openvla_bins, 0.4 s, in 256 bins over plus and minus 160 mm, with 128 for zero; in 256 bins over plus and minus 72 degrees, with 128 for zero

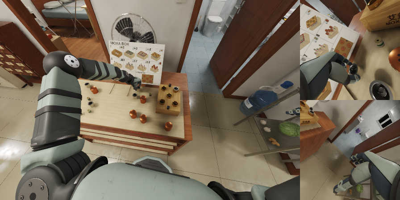R 506 85 339, 1 58 82, 23 -80 56, 81, tips 13 -10 103, 18 89 104, 3 90 105, -11 90 102. L -93 -96 766, 0 58 82, -55 68 -48, 20, tips 13 -16 105, 13 -62 106, 5 -36 62, -9 -34 55. Base. Head 11 54. Camera 613, 0 -58 -81

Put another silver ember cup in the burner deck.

128 128 128 128 128 128 255 128 128 128 128 128 128 128 128 128 128 128 128 129 125 123 128 128 128 15 128 127 127 128 129 127 128 128 126 128 128 126 128 128 128 128 128
